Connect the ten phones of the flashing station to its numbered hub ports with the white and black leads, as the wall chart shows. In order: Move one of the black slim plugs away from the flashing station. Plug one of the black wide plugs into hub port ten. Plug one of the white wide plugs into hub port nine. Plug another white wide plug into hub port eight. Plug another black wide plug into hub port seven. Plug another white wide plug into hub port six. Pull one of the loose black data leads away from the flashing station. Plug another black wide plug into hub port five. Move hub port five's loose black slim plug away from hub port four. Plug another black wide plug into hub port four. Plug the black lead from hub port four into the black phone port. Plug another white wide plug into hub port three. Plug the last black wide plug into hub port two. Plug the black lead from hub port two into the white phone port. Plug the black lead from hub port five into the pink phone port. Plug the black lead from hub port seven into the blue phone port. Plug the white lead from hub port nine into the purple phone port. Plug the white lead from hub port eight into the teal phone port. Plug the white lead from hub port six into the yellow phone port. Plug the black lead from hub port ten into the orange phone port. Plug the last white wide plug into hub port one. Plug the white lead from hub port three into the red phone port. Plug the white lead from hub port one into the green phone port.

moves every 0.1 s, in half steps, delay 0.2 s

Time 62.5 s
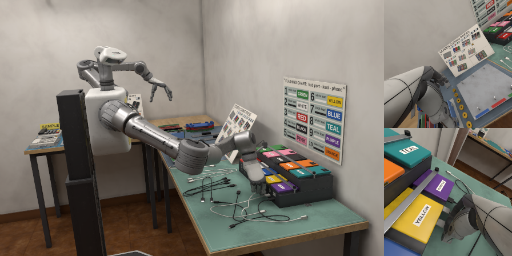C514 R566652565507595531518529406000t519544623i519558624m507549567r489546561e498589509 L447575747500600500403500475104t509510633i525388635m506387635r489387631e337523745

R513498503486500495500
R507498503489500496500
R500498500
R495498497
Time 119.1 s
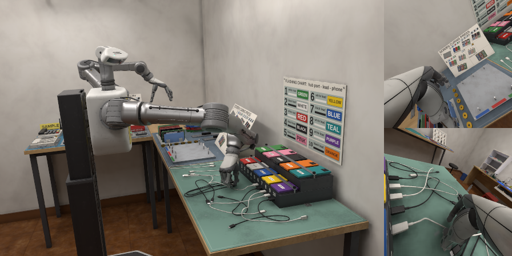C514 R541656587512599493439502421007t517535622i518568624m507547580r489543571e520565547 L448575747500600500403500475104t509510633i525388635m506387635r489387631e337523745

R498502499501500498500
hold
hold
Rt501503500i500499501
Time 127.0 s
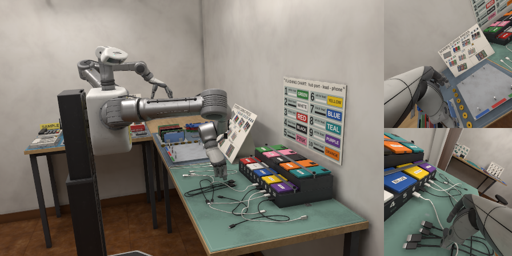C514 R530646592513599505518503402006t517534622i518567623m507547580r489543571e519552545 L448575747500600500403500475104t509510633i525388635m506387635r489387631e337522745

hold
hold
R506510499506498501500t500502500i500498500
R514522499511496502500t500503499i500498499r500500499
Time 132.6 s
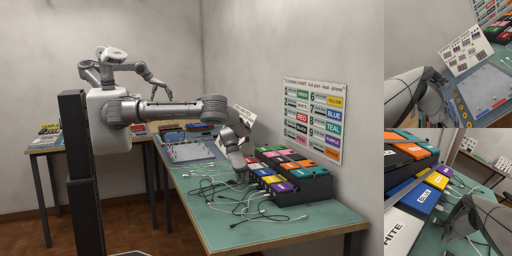C514 R554652591512598513517511402000t519544623i520559624m507547571r489546563e519556542 L448575747500600500403500475104t509510633i525388635m506387635r489387631e337523745

R507496504489502498500
R507498504491502498500
R507498503
R506498501
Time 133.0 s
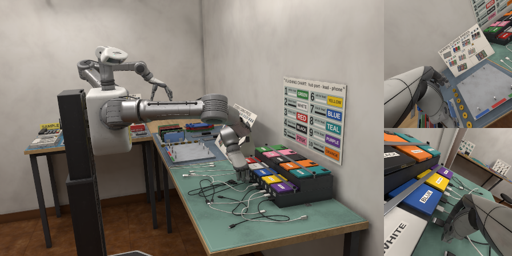C514 R555652592512599509517506402000t519544623i520559624m507547572r489546563e519556545 L448575747500600500403500475104t509510633i525388635m506387635r489387631e337523744

R506500499
R508500498
R508498500
Rt501506498i501494498m500501499
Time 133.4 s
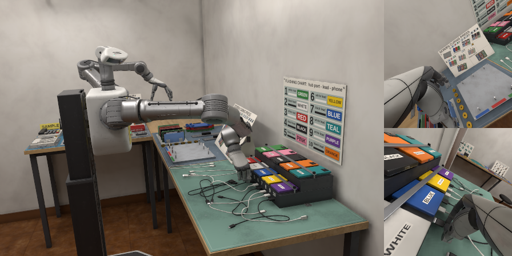C514 R556652592513599508517505402000t519544623i520559624m507547572r489546563e520556547 L448575747500600500403500475104t509510633i525388635m506387635r489387631e337523744

Rt501507497i501494497m500501498r500500499 L500498498
Rt501508497i501493497r500501498
Rt501509496i501492496m500500498r500501497
R504500499t501509496m500500498
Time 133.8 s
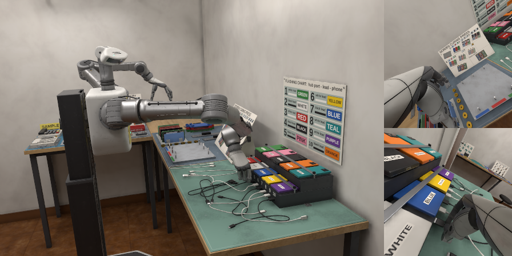C514 R557652592513599508517505402000t519544623i519559624m507548570r489546563e520556547 L448575747500600500403500475104t509510633i525388635m506387635r489387631e337522745

Rt501509496
Rt501509496
hold
R506500499
R510500500
R515500503
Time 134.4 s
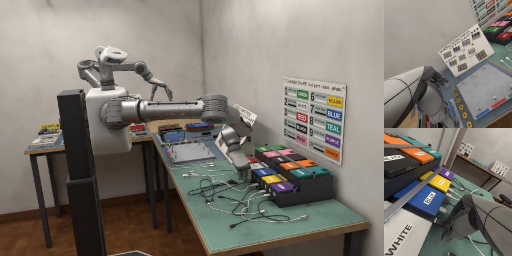C514 R557652592513599508517505402000t519544623i519559624m507548568r489547560e520556547 L448575747500600500403500475104t509510633i525388635m506387635r489387631e337522745

R519500502
R523502501
hold
R512502499
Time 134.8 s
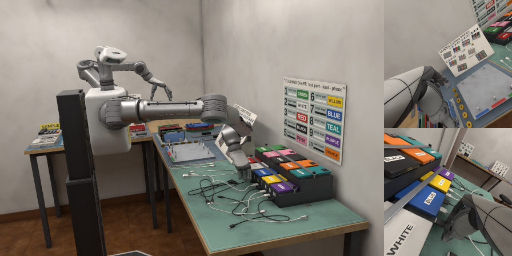C514 R557652593512599508517505402000t519544623i519558624m507548568r489547560e520557548 L447575747500600500403500475104t509510633i525388635m506387635r489387631e337522745

R506500499
R501500498
R499500496
R495500495
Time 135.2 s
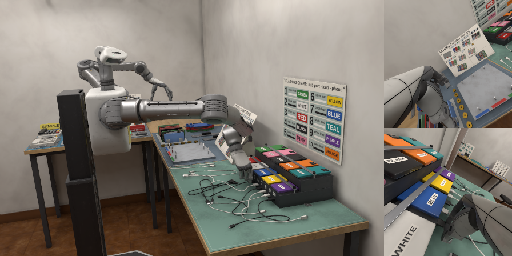C514 R558652593513599508517505402000t519544623i519559624m507548568r489547560e520557548 L448575747500600500403500475104t509510633i525388635m506387635r489387631e337522745

hold
R495500497500500500500
Rt501507497i501494497
Rt501506498i501495498
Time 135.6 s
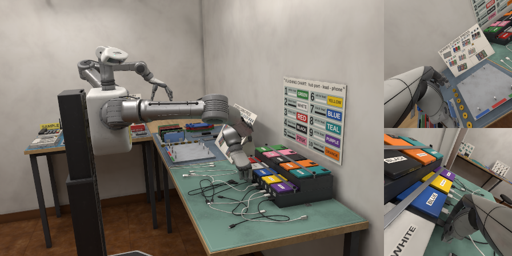C514 R558652593513599508517505402000t519544623i519559624m507548568r489547560e520557547 L448575748500600500403500475104t509510633i525388635m506387635r489387631e337523745

Rt501507497i501494497m500500501r500500501
Rt501508497
Rt501508497i501493497r499500500
Rt500504498i501497498m500500502r500499502
Rt499496499i500503499m500497505r500497506
Rt498491499i499508499m500499507r500499507
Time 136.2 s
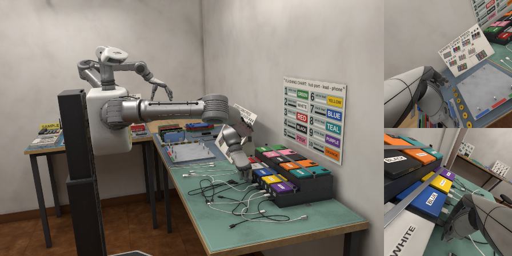C514 R558652593513599508517505402000t519544623i519559624m507548569r489547561e520557547 L448575747500600500403500475104t509510633i525388635m506387635r489387631e337523744

Rt498490499i498509500r500499506
Rt499493500i499506501m499500503r500499505
Rm499500502
Rm500500502
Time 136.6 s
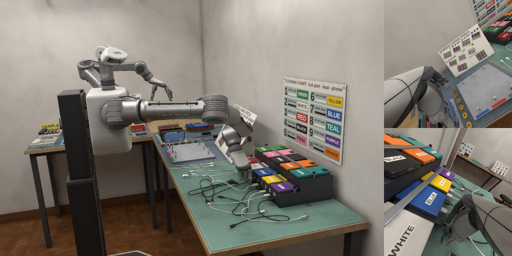C514 R558652593513599508517505402003t517537622i518565623m507547575r489545568e520557547 L448575747500600500403500475104t509510633i525388635m506387635r489387631e337523744

Rm500500502
Rm500500503
R497496497
R497488497m500501502
R491478498
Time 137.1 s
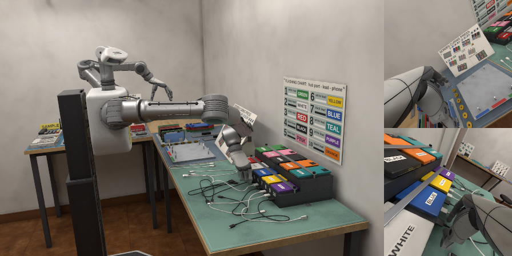C514 R558652593513599508517505402007t517534622i518568624m507546579r489543571e520557547 L448575747500600500403500475104t509510633i525388635m506387635r489387631e337523744

R470460503
R443448510498502500500
R413466525496504499500
R397496535496506499500e507498539
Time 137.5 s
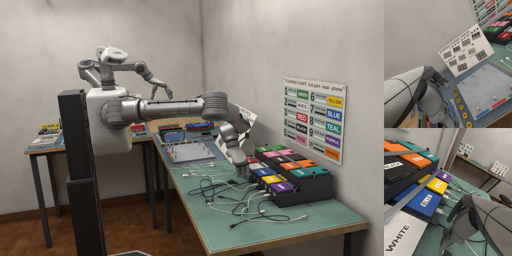C514 R553646593513599508517505402007t517534622i518568624m507547580r489543571e519553546 L448575747500600500403500475104t509510633i525388635m506387635r489387631e337523744

R417514530e507510539
R449518518499502502500e506520523
R475512506e503516514
hold
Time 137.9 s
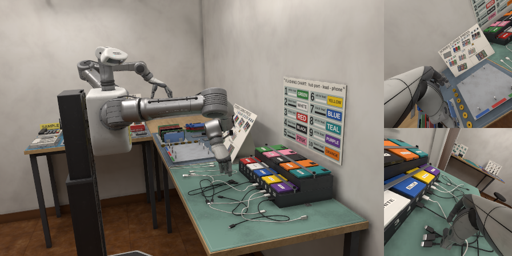C514 R537644599515599505514503401007t517534622i518568624m507547580r489543571e520551551 L448575748500600500403500475104t509510633i525388635m506387635r489387631e337523745

hold
hold
hold
hold
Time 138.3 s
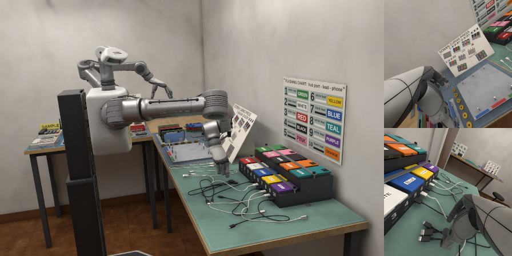C514 R534646600514599505513503401007t517534622i518568624m507547580r489543571e521553552 L448575747500600500403500475104t509510633i525388635m506387635r489387631e337522745

hold
R516504500502512500500
R535508502504526501500
R555514505508538500500
R565520507510544500500
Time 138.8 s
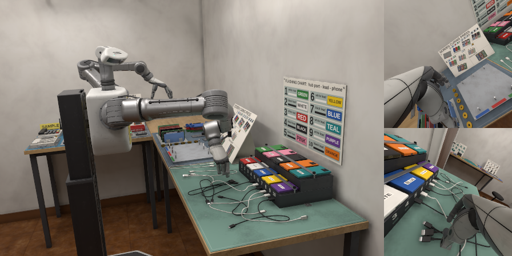C514 R535646600514599504510503401007t517534622i518568624m507547580r489543571e521554552 L448575747500600500403500475104t509510633i525388635m506387635r489387631e337523745

R551528506508534498500
R528534504505518497500
R509532502
R498528499
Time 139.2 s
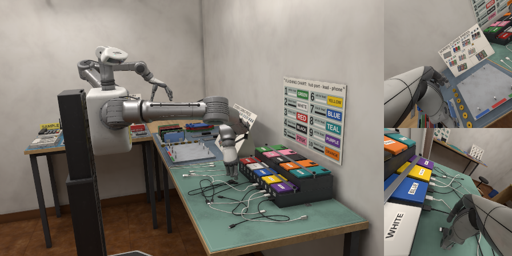C514 R547651602514599506482508402007t517534622i518568624m507547580r489543571e521560555 L448575747500600500403500475104t509510633i525388635m506387635r489387631e337523744

R489516496
R484504494
R485500489
R489500486
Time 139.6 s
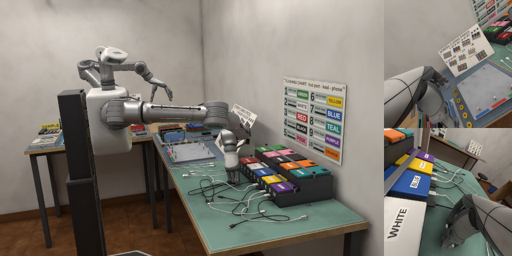C514 R548657602516599506480509403007t517534622i518568624m507547580r489543571e521564556 L448575747500600500403500475104t509510633i525388635m506387635r489387631e337523744

R492500485
R494500485
R494502491
R491502496
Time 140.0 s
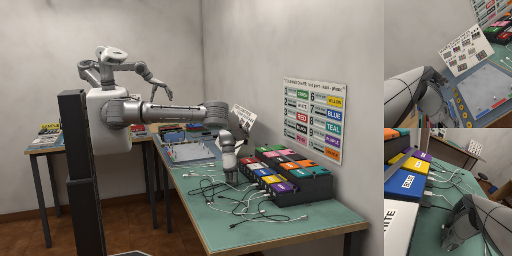C514 R546657600516598506480510403007t517534622i518567624m507547580r489543571e521564553 L448575747500600500403500475104t509510633i525388635m506387635r489387631e337523744

R492502500
hold
hold
R498502499i499502501
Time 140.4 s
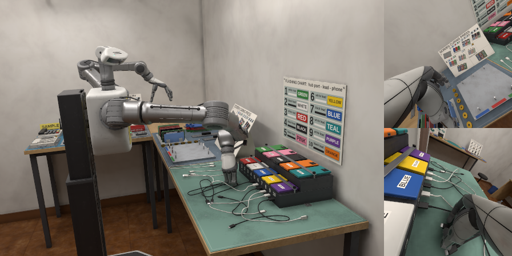C514 R544657599516598506480510403006t517534622i519566623m507547580r489543571e521564553 L448575747500600500403500475104t509510633i525388635m506387635r489387631e337523744

Rt500501500i499500501
Rt501504501i500496501
Rt501504500
Rt501505500i501496501
Rt500501500
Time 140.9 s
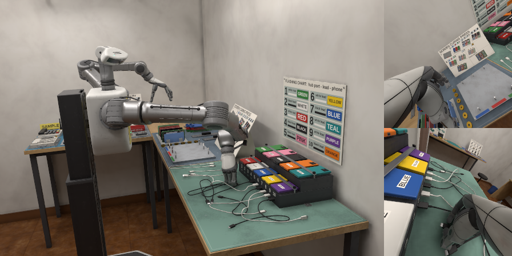C514 R544657599516598506480509403005t517535622i519565623m507547580r489543571e521564553 L448575747500600500403500475104t509510633i525388635m506387635r489387631e337523744

Rt500503499i500498499m500500499
Rt500506498i500495498m500500497r500501497
Rt501509497i501493496m500500496r500500497
Rt501508497r500500497
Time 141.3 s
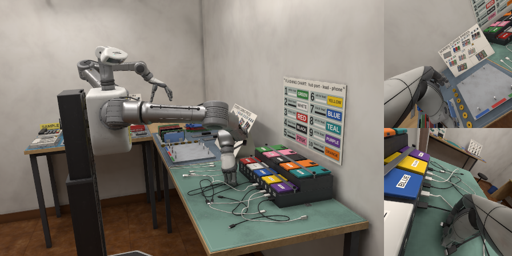C514 R544657599516598506480509403001t517537623i519562624m507547580r489543571e521564553 L448575747500600500403500475104t509510633i525388635m506387635r489387631e337522745

Ri501493497m500500497r500500497
R500500498t501507498m500500497r500500497
R500492498t500507498m500500497r500500497
R499482494500504500500t500507498m500500497r500501497
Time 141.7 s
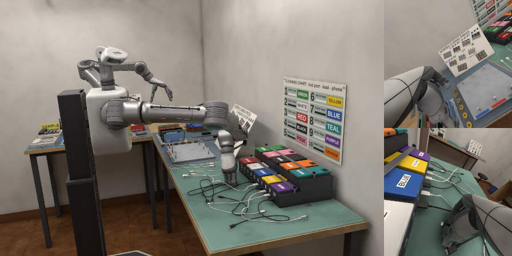C514 R544657599516598506480510403000t518539622i519562623m507547576r489544568e521564553 L448575747500600500403500475104t509510633i525388635m506387635r489387631e337523745

R496466482500514500500
R493456469500526502500t500508497m500500497r500501497
R489464453500538500500
R482478441500550500500t500508497m500500497r500501498
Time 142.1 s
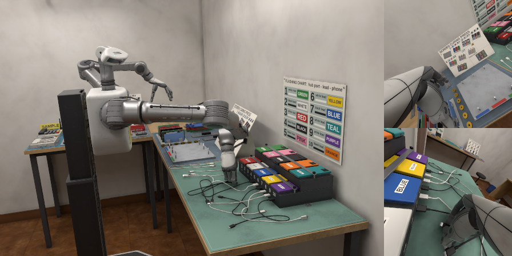C514 R544655599516599506477509403000t518539622i519562623m507547573r489544564e520562551 L448575747500600500403500475104t509510633i525388635m506387635r489387631e337523744

R478492435500554502500
R476500434500556502500t500508497m500501498r500501499
R477508438500552500500
R481518445500546500500
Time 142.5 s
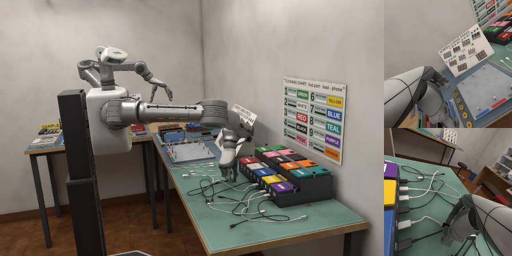C514 R541648586517599500444510418000t518539622i519562623m507547569r489546561e518560540 L448575747500600500403500475104t509510633i525388635m506387635r489387631e337523744

R487526462500532500500
R493532479500516500500
R496528493500506502500
R498518499
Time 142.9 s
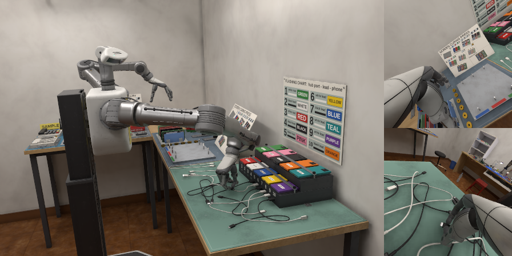C514 R537652575516598494420510440000t518539622i519562623m507548568r489546561e515563530 L448575747500600500403500475104t509510633i525388635m506387635r489387631e337523744

R498508499
R498502499
hold
hold
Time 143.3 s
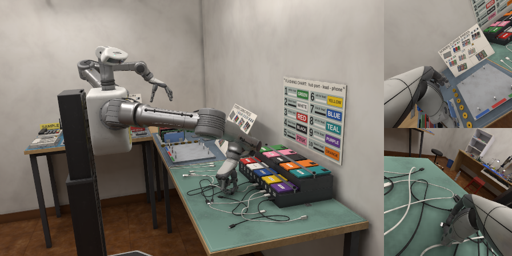C514 R537657574515599494419509443000t518539622i519562623m507548568r489546561e514566530 L448575747500600500403500475104t509510633i525388635m506387635r489387631e337523745

hold
hold
hold
hold
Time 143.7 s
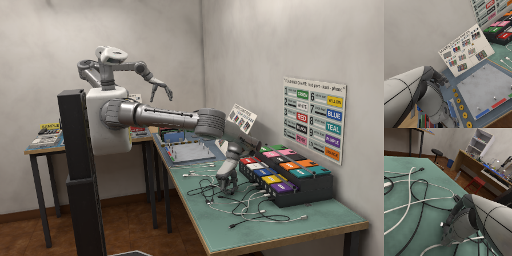C514 R537657574515599494419509443000t518539622i519562623m507548568r489546561e514566530 L448575747500600500403500475104t509510633i525388635m506387635r489387631e337523745

hold
hold
hold
hold
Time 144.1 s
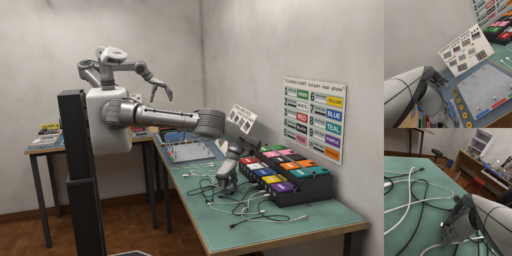C514 R536657574515599494419509443000t518539622i519562623m507548568r489546561e514566530 L448575747500600500403500475104t509510633i525388635m506387635r489387631e337523745

hold
hold
hold
hold
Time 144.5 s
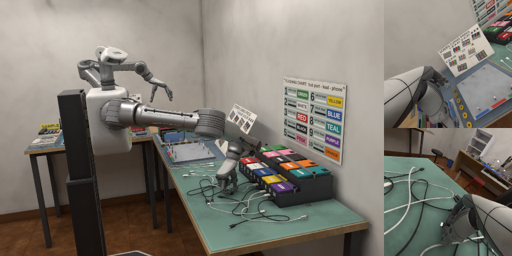C514 R537657574515599494419509443000t518539622i519562623m507548568r489546561e514566530 L448575747500600500403500475104t509510633i525388635m506387635r489387631e337523745

hold
Rt500505498i501495498
Rt500502499i500499499
Rt500499500i500501500
